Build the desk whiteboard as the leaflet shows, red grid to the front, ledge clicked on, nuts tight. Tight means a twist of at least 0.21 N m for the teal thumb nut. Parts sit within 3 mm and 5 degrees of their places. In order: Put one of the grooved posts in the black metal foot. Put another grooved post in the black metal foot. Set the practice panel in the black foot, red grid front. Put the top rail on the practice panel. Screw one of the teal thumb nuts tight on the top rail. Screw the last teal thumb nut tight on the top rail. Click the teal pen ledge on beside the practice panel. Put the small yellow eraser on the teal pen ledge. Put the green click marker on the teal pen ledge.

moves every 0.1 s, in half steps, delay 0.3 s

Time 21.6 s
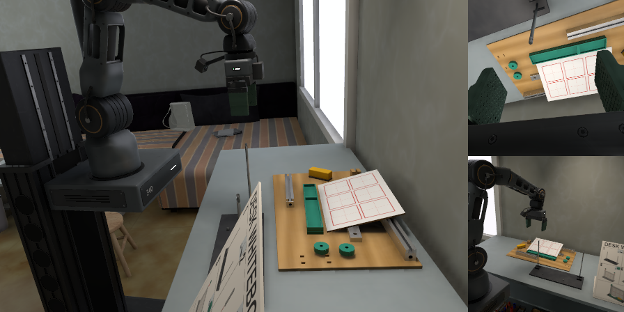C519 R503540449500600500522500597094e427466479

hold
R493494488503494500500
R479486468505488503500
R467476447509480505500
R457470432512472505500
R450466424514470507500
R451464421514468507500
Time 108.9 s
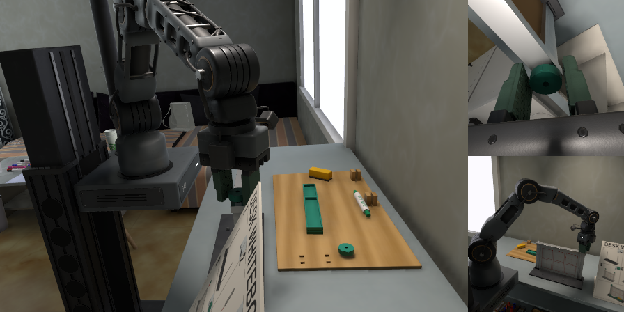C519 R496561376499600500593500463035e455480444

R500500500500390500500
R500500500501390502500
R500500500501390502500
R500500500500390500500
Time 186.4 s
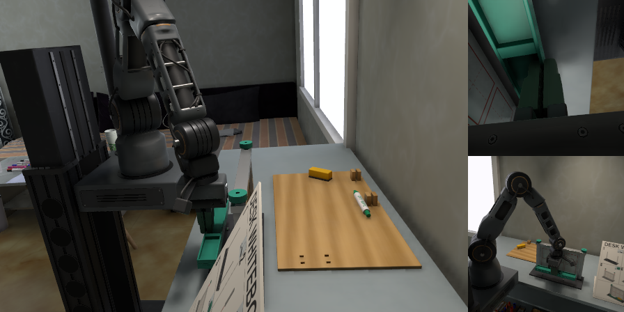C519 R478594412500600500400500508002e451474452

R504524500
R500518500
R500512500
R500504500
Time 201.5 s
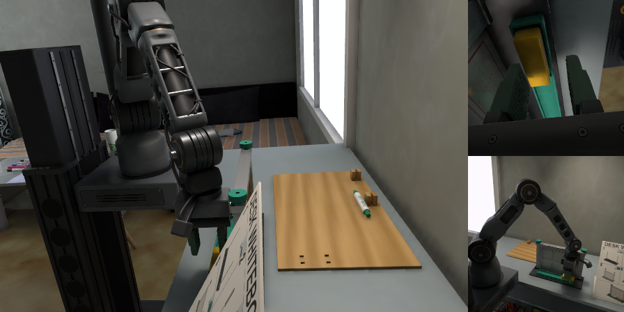C519 R479591392500600500400500507041e452479443

R528406513
R550420522
R574448533
R588474541
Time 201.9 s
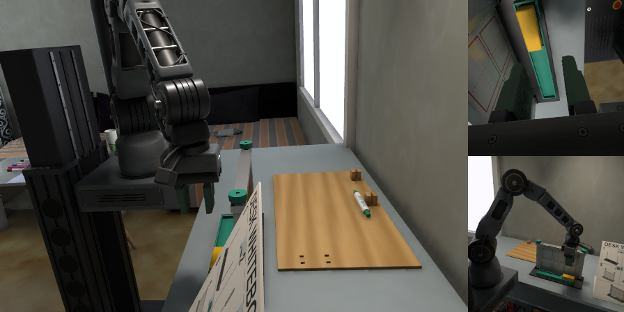C519 R478570393500600500400500507034e445471455

R595492544
R596500545
R596502545
R597500547
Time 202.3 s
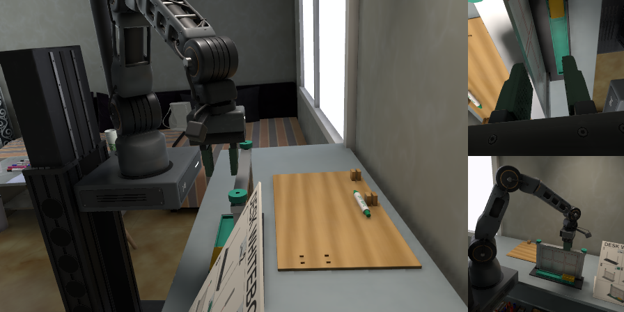C519 R492557399500600500400500507034e447469461

R597500547
R596502545
R596508545
R595514544
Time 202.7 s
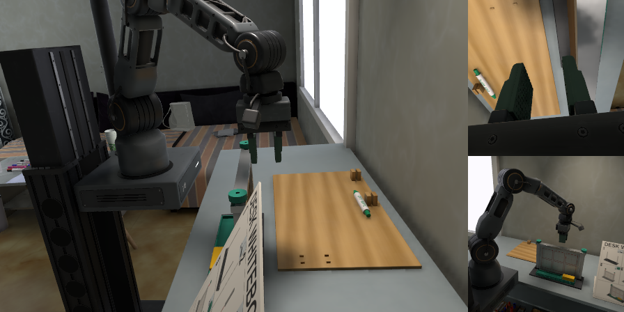C519 R513557409499600500400499507034e456472461

R592528543
R585544540
R579560537
R571570533
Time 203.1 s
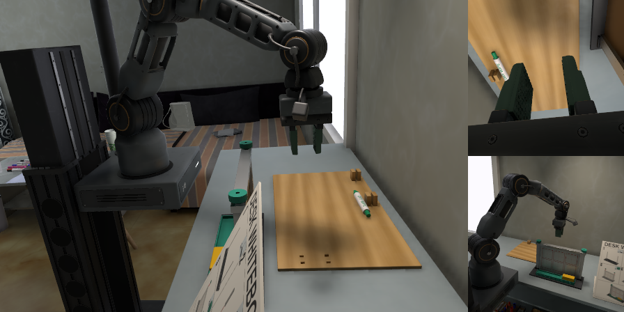C519 R534558419499600500400499507034e467478461

R564576530
R562582529
R561582528
R557578525
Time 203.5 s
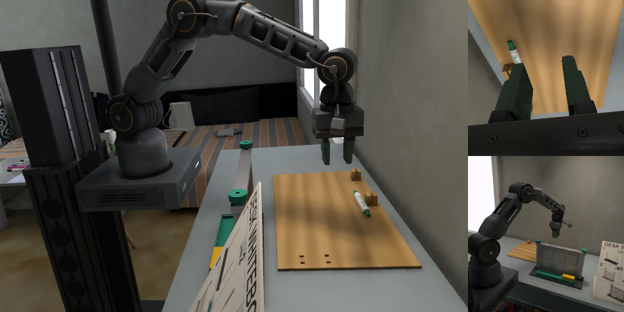C519 R552570428499600500400499507034e481488461

R546566520
R536550515
R519526507
hold
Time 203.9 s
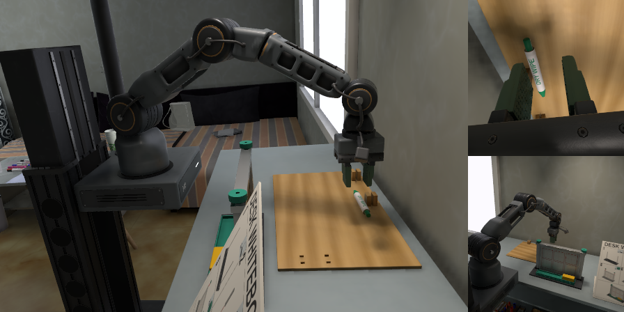C519 R565587434499600500400499508034e493502461

hold
hold
hold
hold
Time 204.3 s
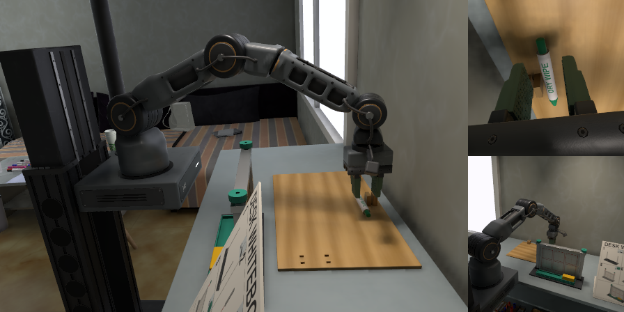C519 R570594436500600500400500507034e497509462

R501500497
hold
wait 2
R506510520500500500497
R511522536
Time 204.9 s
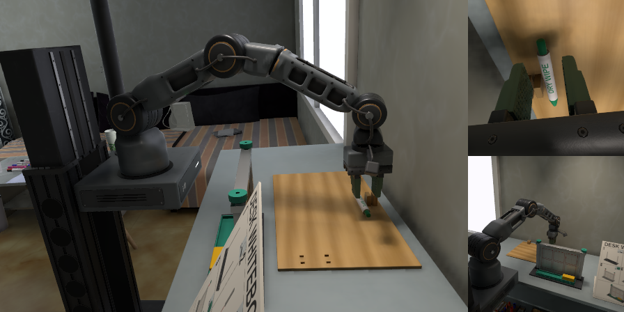C519 R570594436500600500400500507034e497509462

R509536530
R505544511
R502548503
R501542502
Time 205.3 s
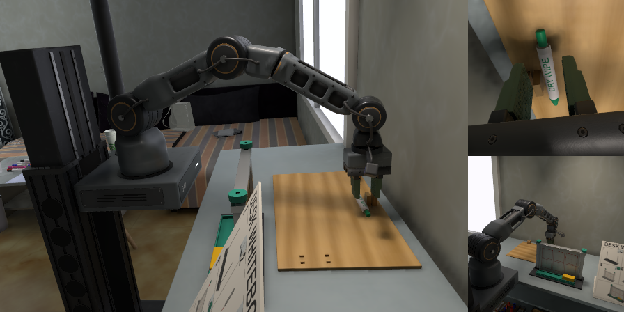C519 R571597441500600500400500507034e498510463

R500524500
R500508500500500500497
R500500500
R500500500500500500497
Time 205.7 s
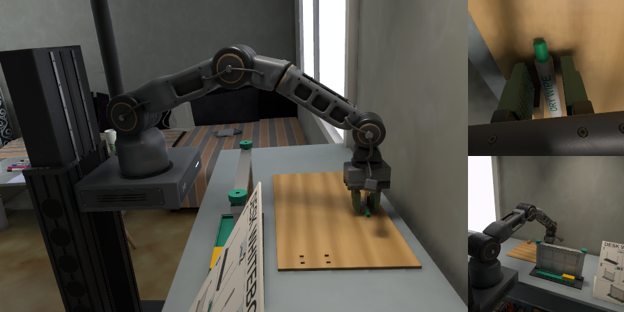C519 R571607442500600500400500507031e500516463

hold
R500498500500500500497
hold
R500500500500500500497
